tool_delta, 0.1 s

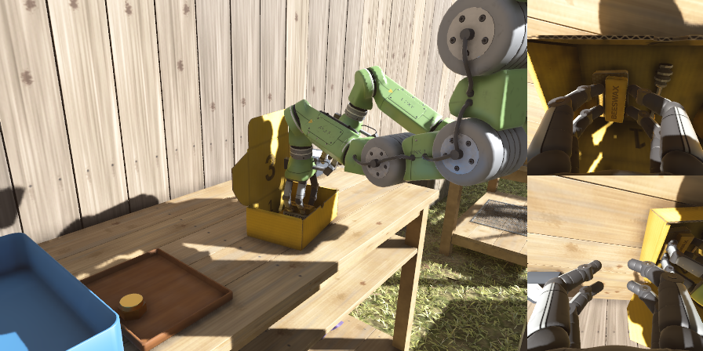R 207 341 1155, -32 93 19, -53 -1 -85, 36, tips 18 -26 146, 18 26 146, -18 26 146, -18 -26 146. L 104 434 1033, 4 99 12, -52 12 -85, 32, tips 19 25 146, 18 -23 146, -18 -24 147, -18 25 147. Base. Camera 480, 0 32 95, 100 0 0

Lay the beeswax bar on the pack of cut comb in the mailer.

R500500500500500500501t500500500i500500500m500499500r500500500 L500500500500500500503t500501500i500498500m500498500r500501500 B500500500
